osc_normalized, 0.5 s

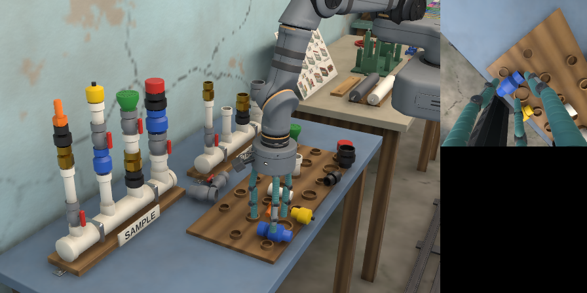R 360 313 834, 1 0 -100, 100 8 1, 68. Base. Camera -55 1245 1504, 46 -78 -43, -86 -51 0

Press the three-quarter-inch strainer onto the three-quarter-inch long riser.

[0.000, 0.000, -0.194, 0.004, 0.011, -0.012, 0.56, 0.000, 0.000, 0.000]
